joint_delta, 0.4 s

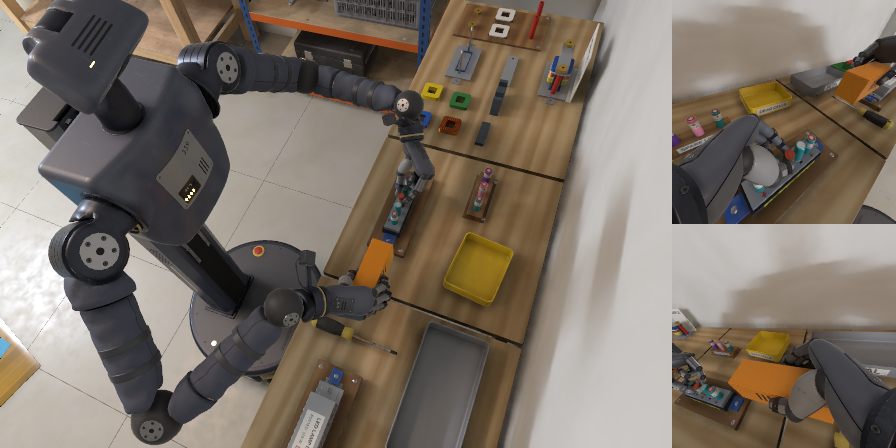R joints 34 41 -49 121 34 -51 84, 505 -28 160, 4 74 -67, 100 -5 0, 41, tips 13 15 124, 21 71 125, 4 71 126, -13 72 122, -28 92 108. L joints 16 46 -16 93 92 -66 -4, 498 235 81, -28 -60 -75, -91 41 1, 3, tips 14 -34 124, 16 -60 125, 7 -44 65, -10 -41 58, -21 -40 52. Torso joints 713. Base. Camera 668 -363 1080, -27 41 -87, 93 35 -12

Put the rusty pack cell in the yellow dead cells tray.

R499501500501500500500485t502550480i499475491m500486495r501492498l500500500 L521519509529509481541497t506466483i506536480m500499498r499499499l500499499 B500500500
